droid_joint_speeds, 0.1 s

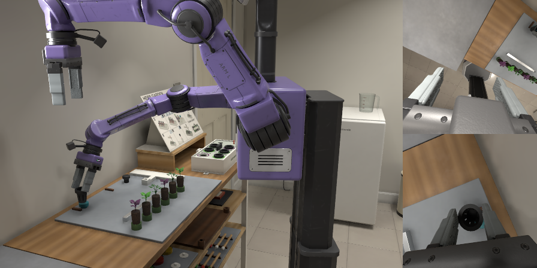R joints 87 25 69 55 -46 -56 154, 687 -129 105, 24 40 -88, 87 -50 1, 44. L joints 154 12 22 69 16 -110 51, 545 220 484, 0 0 -100, 0 -100 0, 94. Torso joints 821. Base. Camera 153 1105 613, 7 -97 -24, -100 -7 -1

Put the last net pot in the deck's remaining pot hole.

[0.10, 0.93, 0.02, 0.84, 0.00, -0.16, -0.56, 0.59, -0.01, 0.01, 0.00, -0.01, -0.01, 0.00, -0.01, 0.00, 0.001, 0.000, 0.000, 0.00]
